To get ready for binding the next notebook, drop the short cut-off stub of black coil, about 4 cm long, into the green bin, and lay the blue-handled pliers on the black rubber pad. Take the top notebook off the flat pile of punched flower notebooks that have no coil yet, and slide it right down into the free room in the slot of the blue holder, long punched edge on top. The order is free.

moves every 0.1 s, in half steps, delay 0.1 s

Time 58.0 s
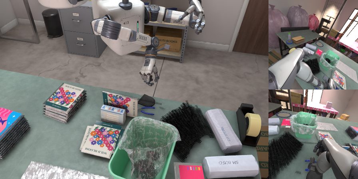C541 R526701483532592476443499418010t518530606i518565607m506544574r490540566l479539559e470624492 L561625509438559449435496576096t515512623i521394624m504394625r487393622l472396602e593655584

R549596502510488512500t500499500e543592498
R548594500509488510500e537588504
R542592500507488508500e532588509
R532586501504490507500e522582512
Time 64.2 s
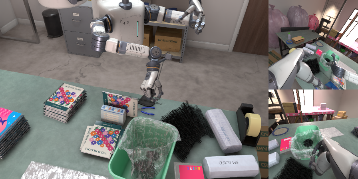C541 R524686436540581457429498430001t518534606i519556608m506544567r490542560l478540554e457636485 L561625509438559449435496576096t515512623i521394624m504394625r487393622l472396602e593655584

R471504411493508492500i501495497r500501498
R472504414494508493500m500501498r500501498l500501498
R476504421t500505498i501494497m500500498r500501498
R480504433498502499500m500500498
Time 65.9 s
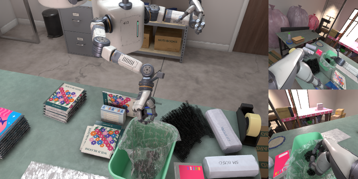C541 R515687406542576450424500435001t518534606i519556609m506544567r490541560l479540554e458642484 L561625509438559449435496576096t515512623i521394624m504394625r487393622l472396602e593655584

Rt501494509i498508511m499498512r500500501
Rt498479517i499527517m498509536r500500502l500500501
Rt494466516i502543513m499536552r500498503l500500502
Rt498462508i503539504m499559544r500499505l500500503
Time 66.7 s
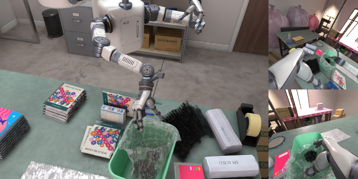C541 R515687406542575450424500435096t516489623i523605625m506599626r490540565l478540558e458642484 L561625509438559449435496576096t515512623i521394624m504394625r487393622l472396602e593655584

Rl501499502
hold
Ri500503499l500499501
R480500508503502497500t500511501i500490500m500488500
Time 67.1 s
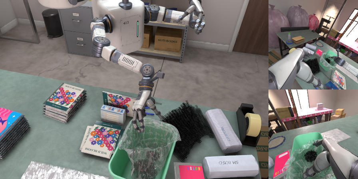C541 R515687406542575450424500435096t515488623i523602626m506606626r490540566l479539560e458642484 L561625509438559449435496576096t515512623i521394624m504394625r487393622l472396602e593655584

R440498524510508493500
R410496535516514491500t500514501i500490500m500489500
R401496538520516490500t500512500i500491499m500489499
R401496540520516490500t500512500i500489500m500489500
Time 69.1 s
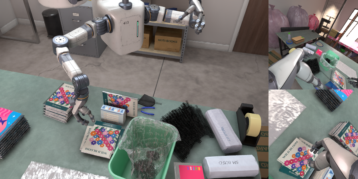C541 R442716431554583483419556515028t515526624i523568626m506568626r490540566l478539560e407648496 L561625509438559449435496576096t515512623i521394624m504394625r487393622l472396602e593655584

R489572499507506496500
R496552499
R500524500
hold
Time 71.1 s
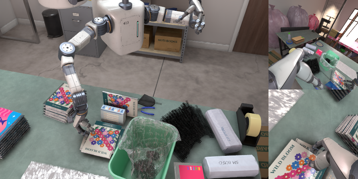C541 R441736431555582485421557521028t515526624i523568626m506568625r490540566l478539560e414655492 L561625509438559449435496576096t515512623i521394624m504394625r487393622l472396602e593655584

R533502490m501501500
R535502492
R537502491
R533498492
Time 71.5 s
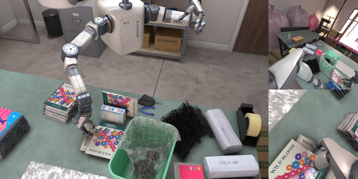C541 R447736429555582485421557521028t515526625i523568626m506568625r490540566l478539560e418656490 L561625509438559449435496576096t515512623i521394624m504394625r487393622l472396602e593655584

R523484493
R515470495500502500500m500501500
R513462500499514498500
R512462507499528498500
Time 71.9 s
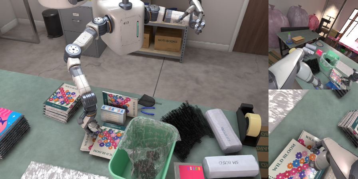C541 R452733427555582485421557521028t515526625i523568626m507569625r490540566l478539560e421655488 L561625509438559449435496576096t515512623i521394624m504394625r487393622l472396602e593655584

R517470507499536498500
R519480507499536498500m500499500
R518488505499536498500
R518488505499536498500
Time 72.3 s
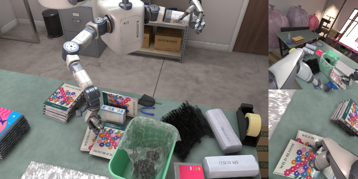C541 R456727428551581472429558539028t515526625i523568626m507569625r490540566l478539560e420652489 L561625509438559449435496576096t515512623i521394624m504394625r487393622l472396602e593655584

R521486506501536496500
R521486506501536496500e505488496
R521488506499536498500
R523486506499536498500
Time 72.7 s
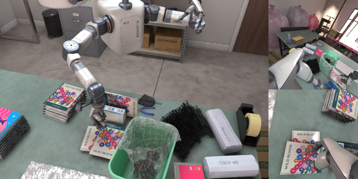C541 R460724429543580459443560556028t515526625i523568626m507568625r490540566l478539560e420650488 L561625509438559449435496576096t515512623i521394624m504394625r487393622l472396602e593655584

R521486506499536498500
R520486504499536498500
R521488506499536498500
R523490506499536498500
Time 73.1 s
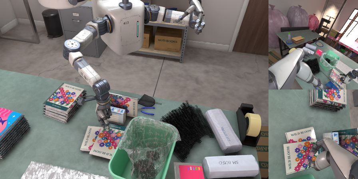C541 R464721430531579448461561569028t515526625i523568626m507568625r490540566l478539560e422649488 L561625509438559449435496576096t515512623i521394624m504394625r487393622l472396602e593655584

R523492506499536498500
R523492506499536498500
R523492508499536498500
R526494509499536498500
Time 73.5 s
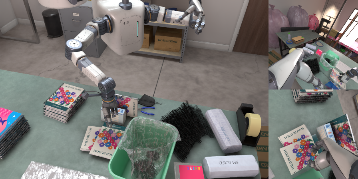C541 R468719431517579441482562577028t515526625i523568626m507568625r490540566l478539560e425648487 L561625509438559449435496576096t515512623i521394624m504394625r487393622l472396602e593655584

R526496509499536496500
R526498509499536496500
R526500509499536498500
R526502509499536498500
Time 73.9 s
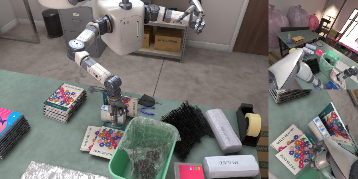C541 R473718433502578438505562578028t515526625i523568626m507568625r490540566l478539560e428647485 L561625509438559449435496576096t515512623i521394624m504394625r487393622l472396602e593655584

R528504510499536498500
R528506510499536498500e527496494
R529508512499536498500e527496494
R529508514499536496500
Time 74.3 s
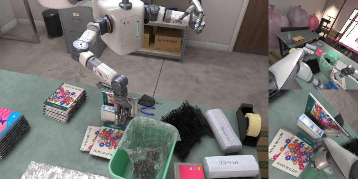C541 R478719435486578439526562574028t515526625i523568626m507568625r490540566l478539560e434647484 L561625509438559449435496576096t515512623i521394624m504394625r487393622l472396602e593655584

R529512514499536496500
R529512514499536498500
R531512514499536498500
R531512512499536498500
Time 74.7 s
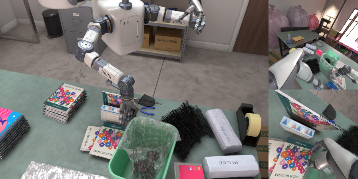C541 R484721438471578445546562563028t515526625i523568626m507568625r490540566l478539560e439648483 L561625509438559449435496576096t515512623i521394624m504394625r487393622l472396602e593655584

R531512512499536498500
R529510512499534498500
R517506509499522498500
R505502503
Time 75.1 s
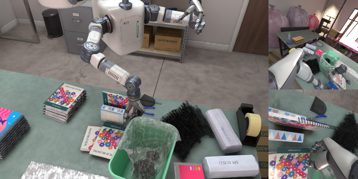C541 R490723441458578454562562549028t515526625i523568626m507568625r490540566l478539560e445649483 L561625509438559449435496576096t515512623i521394624m504394625r487393622l472396602e593655584

hold
hold
R499518498497510497500
R499536496494518495500
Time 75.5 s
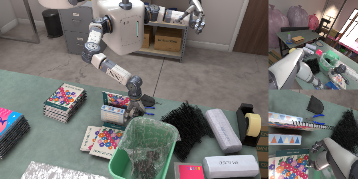C541 R491724441457578455565561545028t515526625i523568626m507568625r490540566l478539560e446649483 L561625509438559449435496576096t515512623i521394624m504394625r487393622l472396602e593655584

R502544499497514497500
R509546503
R510542505
R506538505
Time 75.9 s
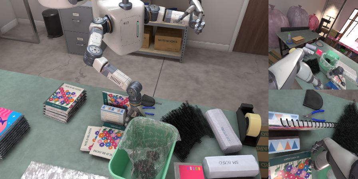C541 R492734442455578458569561539028t515526625i523568626m507568625r490540566l478539560e447654483 L561625509438559449435496576096t515512623i521394624m504394625r487393622l472396602e593655584

R500532500
R495526497
R492516494
R486506489
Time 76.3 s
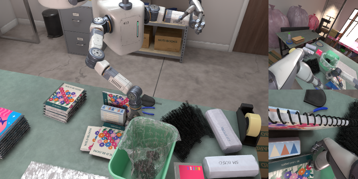C541 R492740442455578458569561539028t515526625i523568626m507568625r490540566l478539560e449658483 L561625509438559449435496576096t515512623i521394624m504394625r487393622l472396602e593655584

R482500489
R482500489
R484500488
R484500488
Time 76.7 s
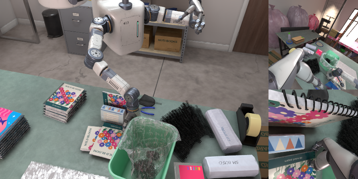C541 R488740439455578457569561539028t515526625i523568626m507568625r490540566l478539560e448658483 L561625509438559449435496576096t515512623i521394624m504394625r487393622l472396602e593655584

R489500493
hold
hold
Rt500505500i500494500m500495500
hold
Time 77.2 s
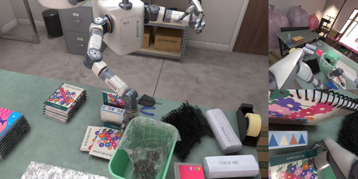C541 R486740438455578457569561539028t515526625i523568626m507568625r490540566l478539560e447658483 L561625509438559449435496576096t515512623i521394624m504394625r487393622l472396602e593655584

Rt500505500i500497500m500495500
Rt500505500i500501500m500495500
Rt499500500m500495500
Rt500504499i500496499m499498499
Rt501512496i499491498m499495497r500501498l501500498
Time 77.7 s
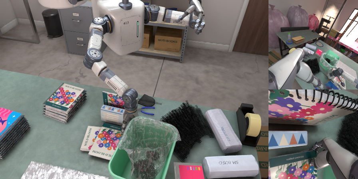C541 R486740438455578457569561539018t515531625i524565626m507562626r490540566l478539560e447658483 L561625509438559449435496576096t515512623i521394624m504394625r487393622l472396602e593655584

Rt502521492i499488496m499492495r500500497
Rt503522492i498488496m500490495l501501497
Rt503519493i498487496m500489495r500500497
Rr500500497l501500498
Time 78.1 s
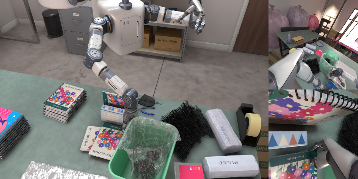C541 R486740438454578457569561539012t514535623i524563625m506562625r490540563l479539557e447658483 L561625509438559449435496576096t515512623i521394624m504394625r487393622l472396602e593655584

Rl500500498
R500498500r500500497l500500498
R496486501
R493472504r499500497l500501498
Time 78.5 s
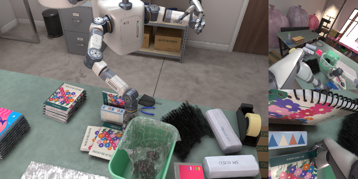C541 R486740438454578457569562538011t514535623i524562625m507561625r491540560l479540555e447658483 L561625509438559449435496576096t515512623i521394624m504394625r487393622l472396602e593655584

R493466504
R490464503m498488494r500501498l500501498
R489456503t505515495l500501498
R484448503e473466500
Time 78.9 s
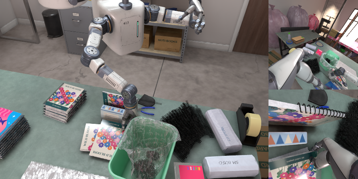C541 R485734439454578457569561539008t513537622i523559625m507561625r490540558l478541553e443654483 L561625509438559449435496576096t515512623i521394624m504394625r487393622l472396602e593655584

R480442502t507514495i499492497r499501499e470462503
R477438501
R473434493499500504500
R469434488498500509500m500491496r500502499
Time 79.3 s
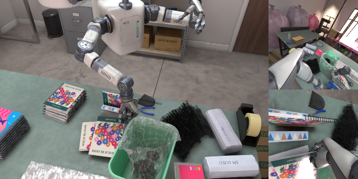C541 R481721439455578457569561539007t514537623i523559625m506559624r490542557l478542551e437647484 L561625509437559449435496576096t515512623i521394624m504394625r487393622l472396602e593655584

R470432484500502513500
R471430481501502516500t504517494i499490496m500491496
R481426485501502516500
R491424490501502516500
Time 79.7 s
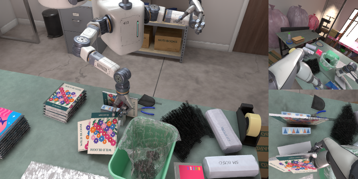C541 R474706436448574457564567538006t515537623i523559625m506557623r490543556l478542551e435641484 L561625509438559449435496576096t515512623i521394624m504394625r487393622l472396602e593655584

R496420495499502517500
R497424497498500515500t505519493i497489496m499494498
R498452499
R500484500t502516494m500494498
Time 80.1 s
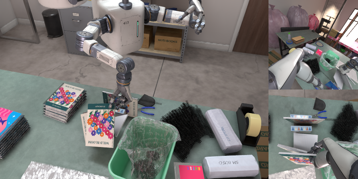C541 R472690434440568458556574538002t516539623i523556624m506555623r490543556l478542551e440634485 L561625509438559449435496576096t515512623i521394624m504394625r487393622l472396602e593655584

Rt501517493
hold
Ri499491497
hold
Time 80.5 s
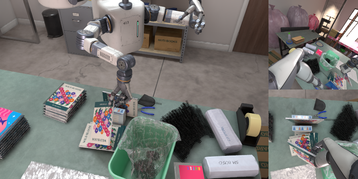C541 R472688434439567458555574538002t517538623i522556624m506554623r490543556l478542551e440633485 L561625509438559449435496576096t515512623i521394624m504394625r487393622l472396602e593655584

hold
R500502500501500502500t500518493
hold
hold
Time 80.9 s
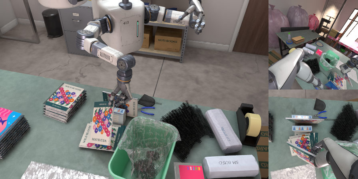C541 R472688434439567458555574538002t517538623i523555624m506554623r490543556l478542551e441633485 L561625509438559449435496576096t515512623i521394624m504394625r487393622l472396602e593655584

hold
R481482514503490489500
R464464525508480479500
R453458531511478474500t499518493m499495499
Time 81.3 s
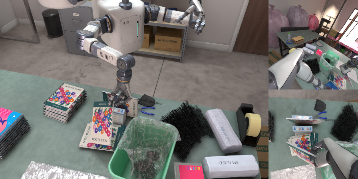C541 R471687435442569457556572541002t517538624i523555624m506554623r490543556l478542551e437633485 L562626509437559449435496576096t515512623i521394624m504394625r487393622l472396602e593655584

R455460532513478475500
R457460532513476475500
R459460529511476476500
R461464529511476476500
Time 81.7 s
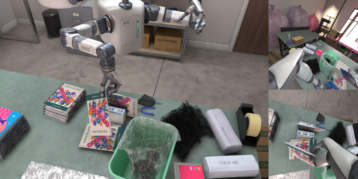C541 R462678442465582455560557556002t516538624i523555624m506555624r490543556l478542551e419633491 L561625509437559449435496576096t515512623i521394624m504394625r487393622l472396602e593655584

R466468525511476476500
R473474521511478476500
R480482518511478476500
R488488516512476478500
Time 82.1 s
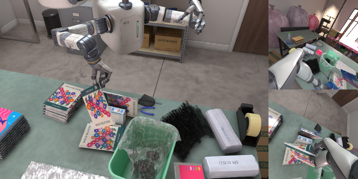C541 R456672447489590458558540571002t516539624i523555624m506555624r490543556l478542551e410635496 L561625509437559449435496576096t515512623i521394624m504394625r487393622l472396602e593655584

R492494515512476478500
R498496513513476475500t499518493i499490497m500493497
R499500511513478475500
R503502510511478476500
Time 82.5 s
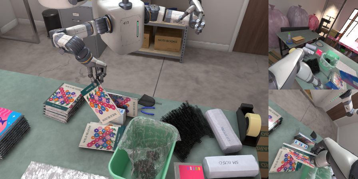C541 R455670451513593467550523584002t515539624i523555624m506555624r490543556l478542551e407637497 L561625509438559449435496576096t515512623i521394624m504394625r487393622l472396602e593655584

R503502510511476476500
R505502509511476476500
R505504509511476476500
R505504509511476474500
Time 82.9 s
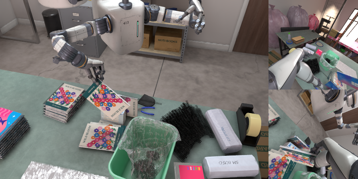C541 R456670453535591479537507593002t515538624i524554624m506556625r490543556l478542551e408639496 L561625509438559449435496576096t515512623i521394624m504394625r487393622l472396602e593655584

R504504507511478476500
R504502505506486486500
hold
R501500502500500500500
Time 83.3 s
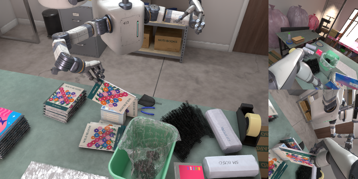C541 R458671455552585492523495597002t514538624i524553624m506556625r490543556l478542551e410641494 L561625509438559449435496576096t515512623i521394624m504394625r487393622l472396602e593655584

R498500501
hold
Rt502519492
R507498502504502499500
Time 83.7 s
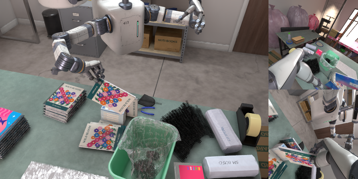C541 R458671456552585492523495597002t514538624i524553624m506556625r490543556l478542551e410641494 L561625509438559449435496576096t515512623i521394624m504394625r487393622l472396602e593655584

R521494506508508498500
R529494512512512498500e498496501
R530494516512512498500e495496504
R528498517512512498500
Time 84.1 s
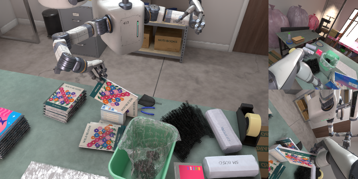C541 R461670457552585494528490596001t514539624i524554624m506556625r490543556l478542551e410641494 L561625509438559449435496576096t515512623i521394624m504394625r487393622l472396602e593655584

R522502518513512496500
R517508522513512496500t502518493i497490496m499491496
R514512525512510498500
R510510520508508500500
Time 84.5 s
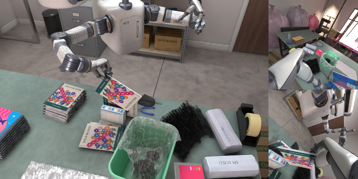C541 R467671461553585498536480591001t514539623i524554624m506556625r490543556l478542551e407642496 L561625509438559449435496576096t515512623i521394624m504394625r487393622l472396602e593655584

R505504509504504499500
hold
hold
R503516503502492499500
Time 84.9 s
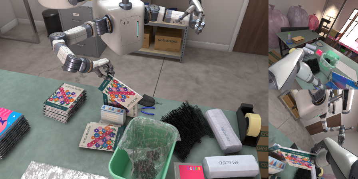C541 R468672464553585499539477589001t514539624i523554625m505556625r490543556l478542551e405643497 L561625509438559449435496576096t515512623i521394624m504394625r487393622l472396602e593655584

R506534507504486499500
R507548504
R505556503
R502560501
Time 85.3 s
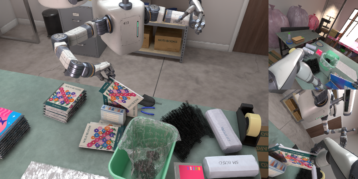C541 R469678465553585504534475591001t514539624i523554625m505556625r490543556l478542551e407644496 L561625509438559449435496576096t515512623i521394624m504394625r487393622l472396602e593655584

R500558500
R500550500
R498540501499498498500t503517494i498489495
R490532503499500496500
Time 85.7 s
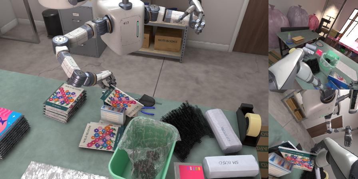C541 R469691465553584504533475591001t514539624i523554625m505556625r490543556l478542551e407648496 L561625509438559449435496576096t515512623i521394624m504394625r487393622l472396602e593655584

R479526506501500496500
R469524507500500494500
R465524508500502492500
R463526509500502492500
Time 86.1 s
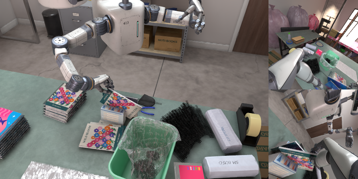C541 R465697466556583504532474591001t514538624i523554624m505556625r490543556l478542551e405650497 L561625509438559449435496576096t515512623i521394624m504394625r487393622l472396602e593655584

R464526511502500491500
R466526510502500491500
R467524508500502494500
R469526507501502496500
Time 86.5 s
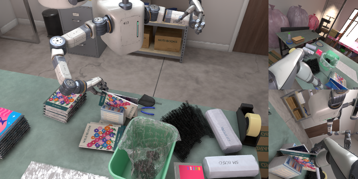C541 R458702468562578503531471591002t514538624i522554624m505555625r490543556l478542551e401651501 L561625509438559449435496576096t515512623i521394624m504394625r487393622l472396602e593655584

R471528509503500495500
R472528511503500495500
R473528508503500495500
R475524507501500496500
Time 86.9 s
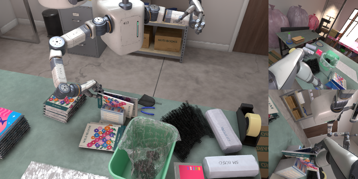C541 R451708470565576504531469590002t514538624i522553624m505555625r490543556l478542551e400653502 L561625509438559449435496576096t515512623i521394624m504394625r487393622l472396602e593655584

R480522508500502494500
R483520507498502494500
R489516505498502494500
R495508504499500496500
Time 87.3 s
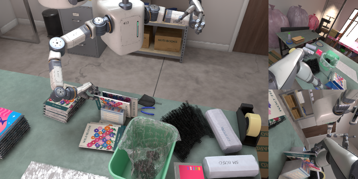C541 R447713472569573503530468590002t514538624i522554624m505555625r490543556l478542551e399654503 L561625509438559449435496576096t515512623i521394624m504394625r487393622l472396602e593655584

Rt503518493i498488494m500493497
R500500500500500500500
hold
Rt502514495i499491496m500495498
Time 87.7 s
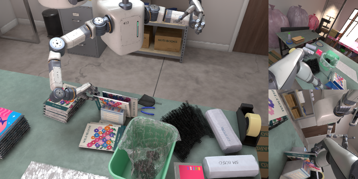C541 R446714473570571502530468590001t514538624i522553624m506555625r490543556l478542551e399655503 L561625509438559449435496576096t515512623i521394624m504394625r487393622l472396602e593655584

Rt501505499i500497499m500498499
Rt500499500i500501500m500501500
Rt500497500i500503500m500503500
Rt500495500i500505500m500505500
Rt501494500i500508501m500507500r500498504l501498502
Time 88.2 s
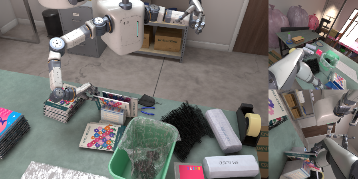C541 R446714473570571502530468590005t514536624i523555624m506556625r490543556l478542551e399655503 L561625509438559449435496576096t515512623i521394624m504394625r487393622l472396602e593655584

Rr500499503l501497503
Rt501498500r500498507l500498505
Ri501502500r500500504l500499504
R499498498r500499503
